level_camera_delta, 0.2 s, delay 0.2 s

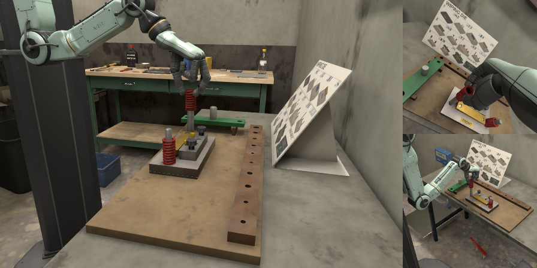R -31 131 768, 5 100 3, 97 -4 -23, 23, tips 19 35 148, 31 77 150, 8 76 149, -14 52 68. Base. Camera 321, 0 33 94, 100 -2 0

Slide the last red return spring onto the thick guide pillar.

R499544500500500500485t501515496i499491498m500494498r500500500 B500500500
